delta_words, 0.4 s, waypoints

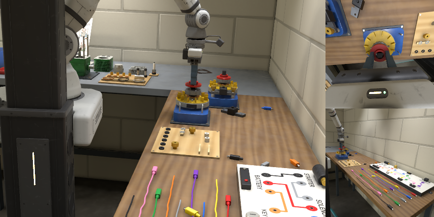R 128 340 1534, 0 100 0, -13 0 -99, 33. Base. Camera 473, 1 28 96, 100 -4 0

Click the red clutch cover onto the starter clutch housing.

R down 11 close 11 B500500500
